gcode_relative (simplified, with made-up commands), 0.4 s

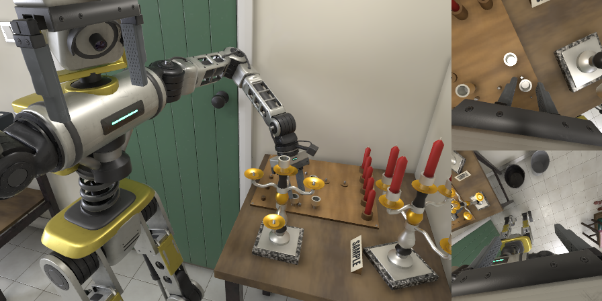R 285 -187 533, 0 0 -100, 0 -100 0, 110. L 387 349 54, 30 -17 -94, -48 -88 0, 40. Base. Camera 571 -433 648, -41 77 -50, 89 45 -3

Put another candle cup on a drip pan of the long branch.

T2 G91 G1 X-0.7 Y0.0 Z-22.4
